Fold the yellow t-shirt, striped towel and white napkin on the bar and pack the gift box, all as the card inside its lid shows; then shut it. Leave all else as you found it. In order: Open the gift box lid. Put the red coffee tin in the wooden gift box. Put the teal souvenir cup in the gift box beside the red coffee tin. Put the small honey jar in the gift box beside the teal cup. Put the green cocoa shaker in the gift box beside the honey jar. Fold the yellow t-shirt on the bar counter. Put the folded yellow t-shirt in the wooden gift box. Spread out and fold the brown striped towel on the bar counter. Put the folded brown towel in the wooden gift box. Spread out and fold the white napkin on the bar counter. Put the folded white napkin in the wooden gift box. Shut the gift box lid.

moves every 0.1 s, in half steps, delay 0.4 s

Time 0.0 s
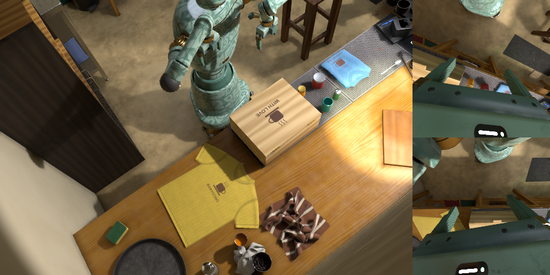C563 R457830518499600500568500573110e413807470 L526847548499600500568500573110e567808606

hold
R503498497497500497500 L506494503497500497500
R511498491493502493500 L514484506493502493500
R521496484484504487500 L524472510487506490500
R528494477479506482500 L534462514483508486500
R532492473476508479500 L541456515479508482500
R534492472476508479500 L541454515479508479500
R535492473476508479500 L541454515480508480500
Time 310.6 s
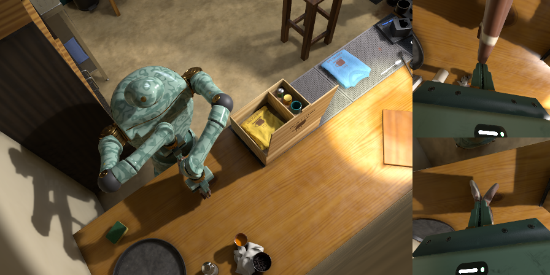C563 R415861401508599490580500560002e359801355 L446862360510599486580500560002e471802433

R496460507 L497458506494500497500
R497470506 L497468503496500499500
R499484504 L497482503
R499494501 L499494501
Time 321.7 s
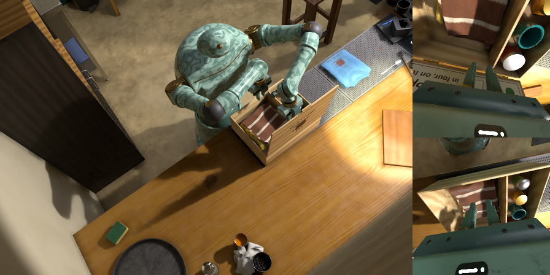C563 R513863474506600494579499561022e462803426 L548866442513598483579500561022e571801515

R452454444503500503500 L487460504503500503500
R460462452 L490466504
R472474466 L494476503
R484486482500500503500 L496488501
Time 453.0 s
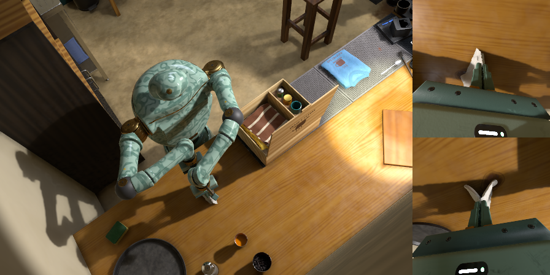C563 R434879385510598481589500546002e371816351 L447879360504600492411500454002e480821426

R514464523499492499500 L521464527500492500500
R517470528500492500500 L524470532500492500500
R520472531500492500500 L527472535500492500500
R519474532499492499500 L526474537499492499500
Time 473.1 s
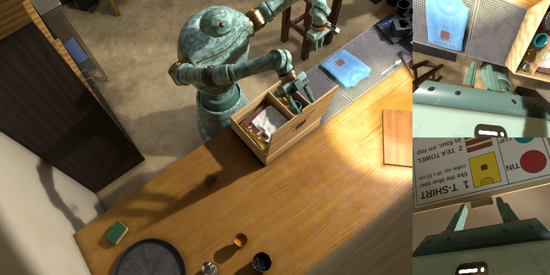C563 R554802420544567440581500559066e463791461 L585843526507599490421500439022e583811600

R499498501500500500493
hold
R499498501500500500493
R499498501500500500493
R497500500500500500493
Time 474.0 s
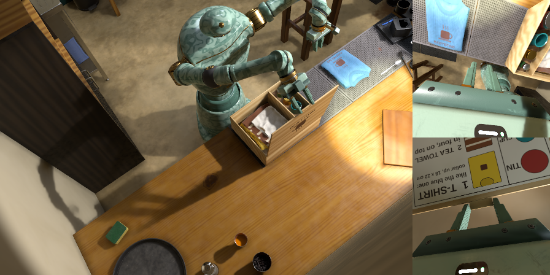C563 R555803420544567440581500559052e463792461 L585843526507599490421500439022e583811600

R499500499500500500504
hold
R497500500
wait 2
R497500500
R492500509503500500500
R483498517504502501500
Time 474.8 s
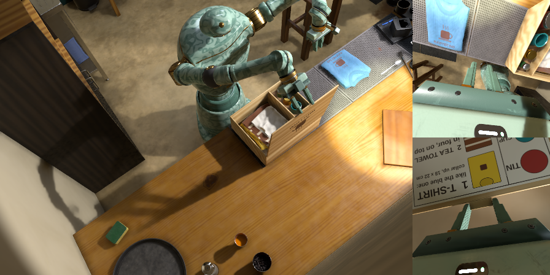C563 R555803420544567440581500559050e463792461 L585843526507599490421500439022e583811600

R475498528506502503500
R470498535506502503500
R466500540506502503500
R465502541507502504500
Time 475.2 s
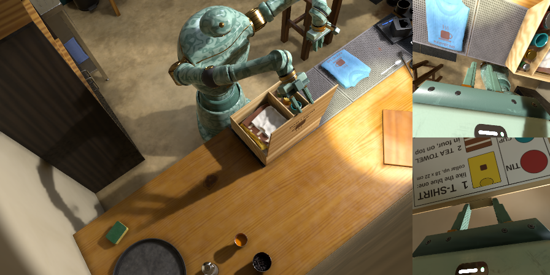C563 R554803421544567440581500559050e463792461 L585843526507599490421500439022e583811600

R465504541507502504500
R466506540507502504500
R466508540507500504500e477492492
R466510540507500504500
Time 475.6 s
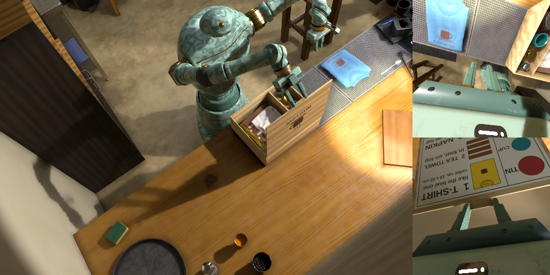C563 R549803428542570442581500559050e457788459 L585843526507599490421500439022e583811600

R468512538507502504500
R466514540508502503500
R468514538508502503500
R468516538507500504500
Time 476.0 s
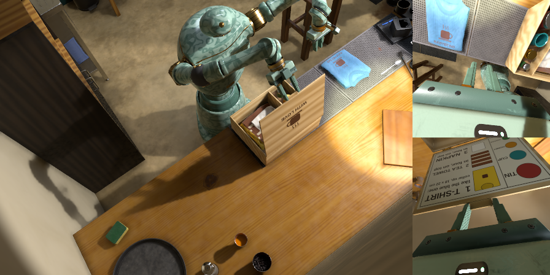C563 R543804437540573445581501559050e452785459 L585843526507599490421500439022e583811600

R468518535507500504500
R468520535507502504500
R468522535507502504500
R469524534507502504500
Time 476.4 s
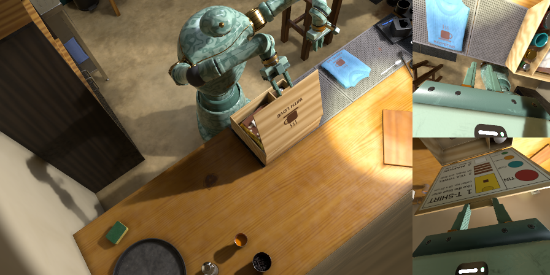C563 R537807446538576448581500559050e448783458 L585843526507599490421500439022e583811600

R469524534507502504500
R470526533507500504500
R475522526
R480516517504500501500
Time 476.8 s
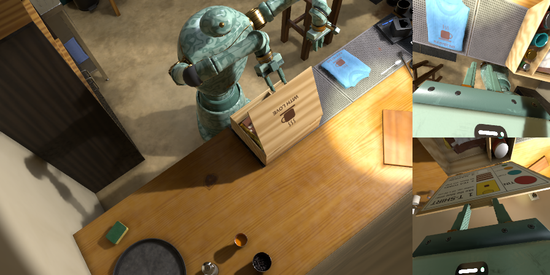C563 R531811454535579451581500559050e444782457 L585843526507599490421500439022e583811600

R487508507
hold
R494500497
hold
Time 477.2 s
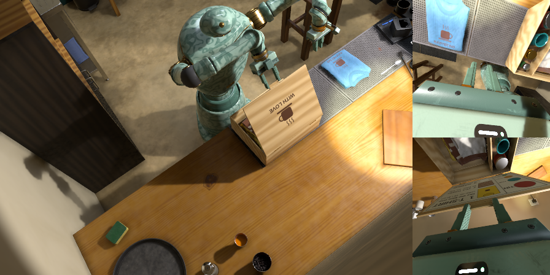C563 R526815460534582453581500559050e442782456 L585843526507599490421500439022e583811600

R494500497
R490506501501502501500
R486514509503502503500
R480524517504502504500
R475532523504502504500
R473536524504502504500
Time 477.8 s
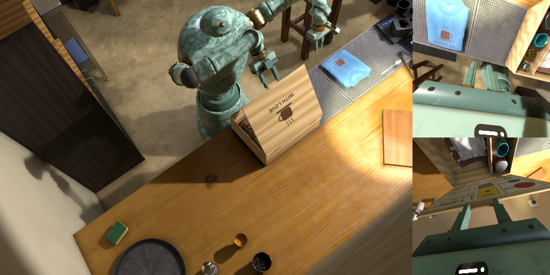C563 R526816461534582454581500559050e442782455 L585843526507599490421500439022e583811600

R473536524506502506500
R475538523506502506500e506516486
R475540523506502506500e507518484
R476540521507502504500e506516486
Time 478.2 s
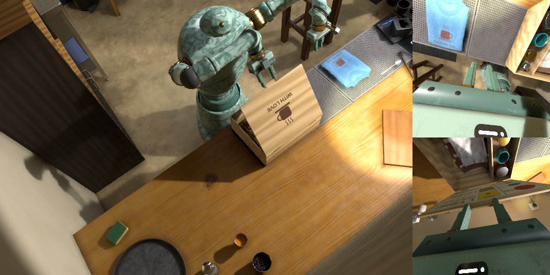C563 R523820466532584456581500558050e441783455 L585843526507599490421500439022e583811600

R477542520507502504500
R479544518507502504500
R479544518504502504500
R480544517504502504500
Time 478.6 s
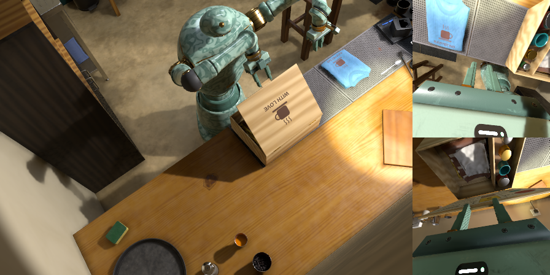C563 R518828472529586459581500558050e442785452 L585843526507599490421500439022e583811600

R482546516507502504500
R483546514507502504500
R484546513504502504500
R483546511504502504500
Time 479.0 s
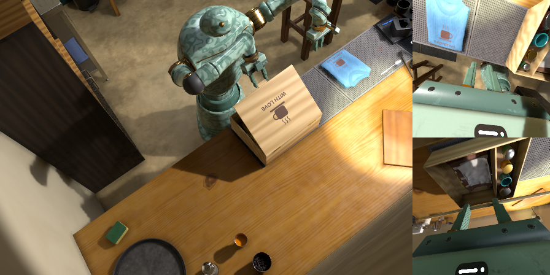C563 R514836477527589462581500558050e443788450 L585843526507599490421500439022e583811600

R484548510504502504500
R487548510504502504500
R487548510
R489548509
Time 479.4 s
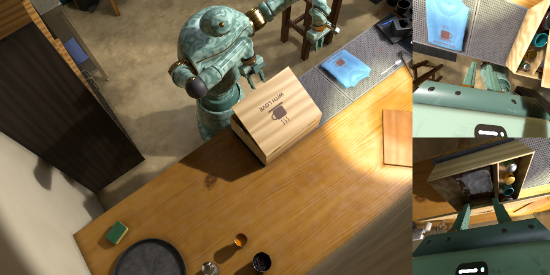C563 R511845481525591466581500558050e446792448 L585843526507599490421500439022e583811600

R490546507
R490548507
R492548506
R492540503
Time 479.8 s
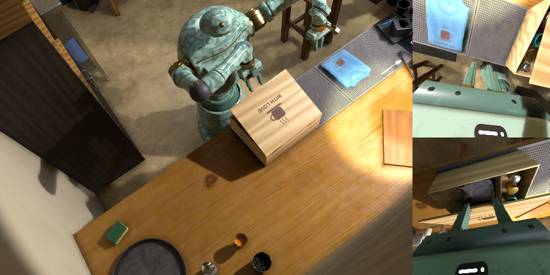C563 R509855484523592468581500558050e449797446 L585843526507599490421500439022e583811600

R493526501e511520494
R494514500
R496506499
hold
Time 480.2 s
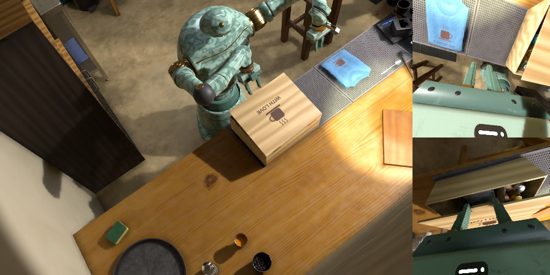C563 R507865486523592468581500558050e453801445 L585843526507599490421500439022e583811600

hold
hold
hold
R497502497
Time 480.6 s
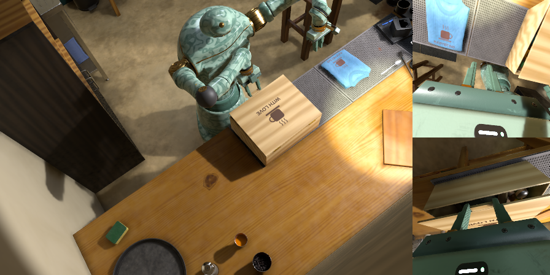C563 R507869486523592468581499559050e454804444 L585843526507599490421500439022e583811600

R496506499
R496508499
R496510499500502503500
R497508497
R499508499
R499508499
R499508499
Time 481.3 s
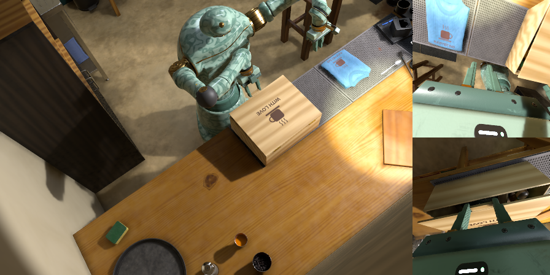C563 R507870487523592468581499559050e455805444 L585843526507599490421500439022e583811600

R499508499
R499508499
R499508499
R499508499
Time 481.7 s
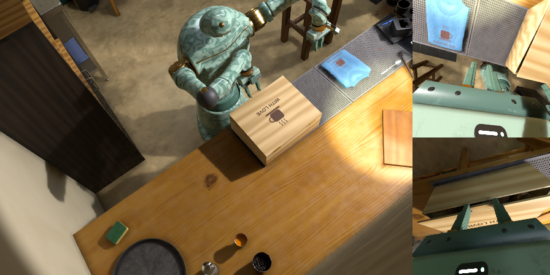C563 R507872487523592469581500559050e455806444 L585843526507599490421500439022e583811600

R499508499
R499508499
R499508499
R499508499
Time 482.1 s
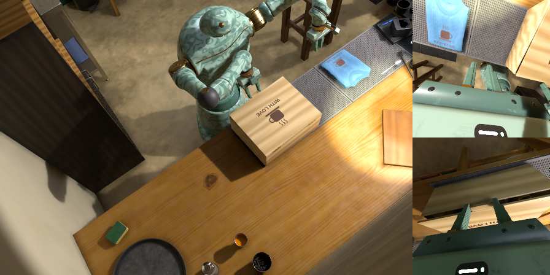C563 R507874487523592469581500559050e456807444 L585843526507599490421500439022e583811600

R499508499
R499508499
R499508499
R499508499
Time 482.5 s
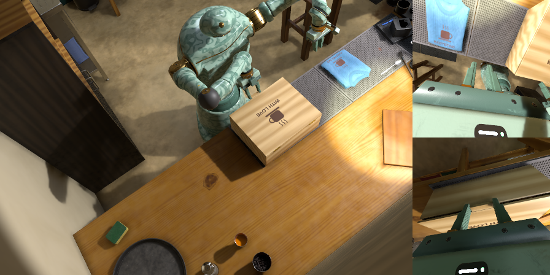C563 R507876487523592469581500559050e457808444 L585843526507599490421500439022e583811600

R499510499
R499500499
hold
hold
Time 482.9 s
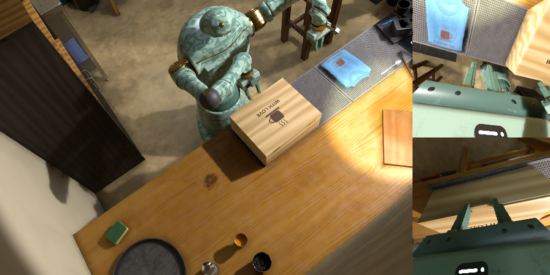C563 R507877487523592469581500559050e457808444 L585843526507599490421500439022e583811600

hold
hold
hold
hold
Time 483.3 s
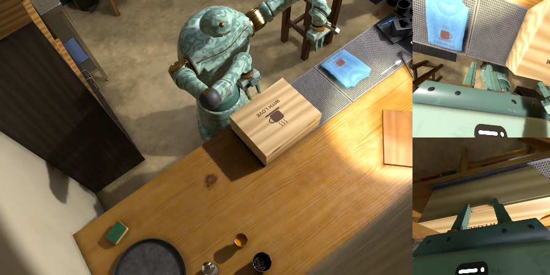C563 R507877487522592469581500559050e457808444 L585843526507599490421500439022e583811600

R499498499500502500516
hold
hold
hold
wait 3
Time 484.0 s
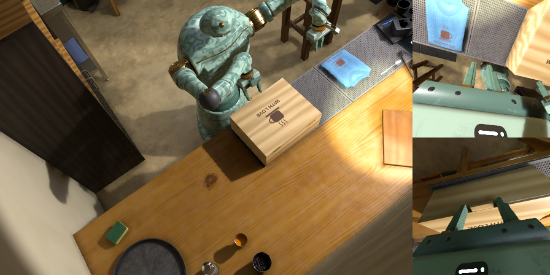C563 R507877487522592469581500558066e457808444 L585843526507599490421500439022e583811600

R494486506499500501508 L499498501500500500515
R492470511499498501523 L499498501500500500540
R489450511
R486438509500498500512 L499500501500500500520
R482430499
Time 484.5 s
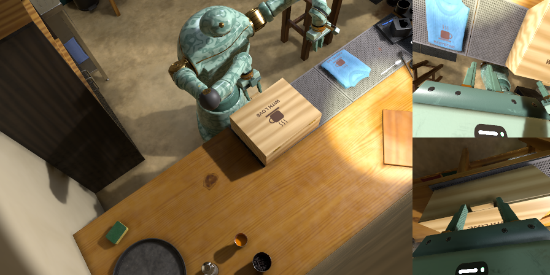C563 R506877487522592468582500558066e457808444 L585843526507599490421500439026e583811600

R480430489 L499500501500500500507
R474432480
R469438475500500500505 L500498500500500500508
R467440473
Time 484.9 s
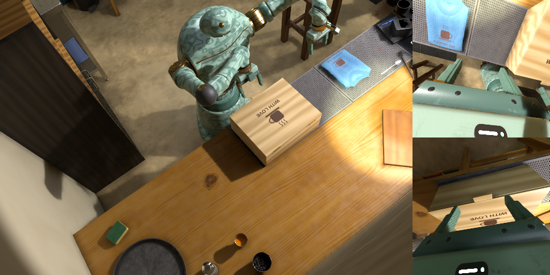C563 R504866488522592468581501559101e454802446 L585843526507599490421500439082e583811600

R466440472500500500503 L499498501500500500508
R467440473
R467442473 L499498501500500500504
R473450479
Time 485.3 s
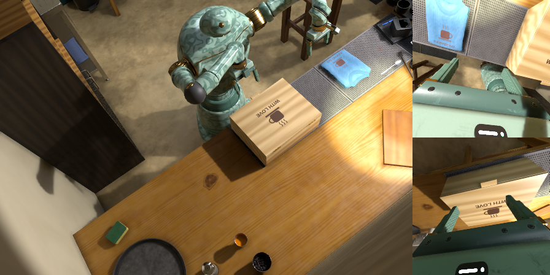C563 R499852484522592469581501559106e443795444 L585843526507599490421500439098e583811600

R480464483 L499500499
R491482492 L500500500
R497494497
hold
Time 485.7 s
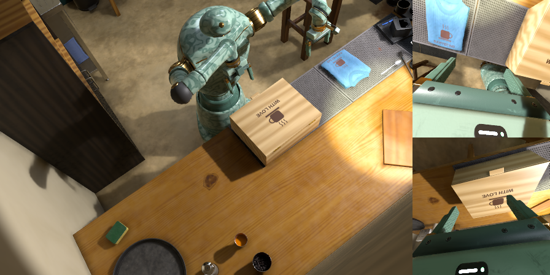C563 R492840478522592469581500559109e430791443 L585843526507599490421500439109e583811600

hold
hold
hold
hold
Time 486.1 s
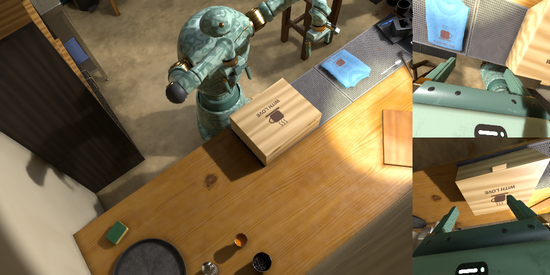C563 R490836476522592469581501559109e425790444 L585843526507599491421500439109e583811600

R499500501
hold
hold
hold
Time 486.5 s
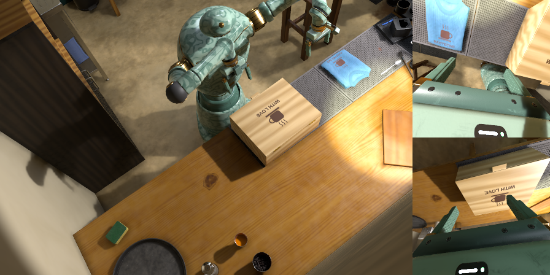C563 R490837476522592469581501559109e425789444 L585843526507599490421500439109e583811600

hold
hold
hold
hold
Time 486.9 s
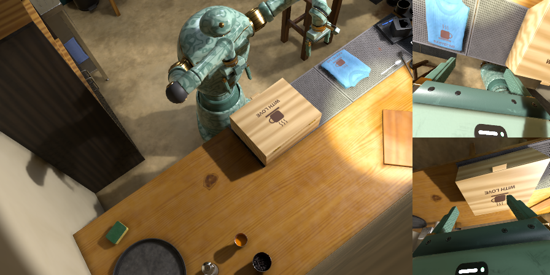C563 R490837476522592469581501559109e425789444 L585843526507599490421500439109e583811600

done
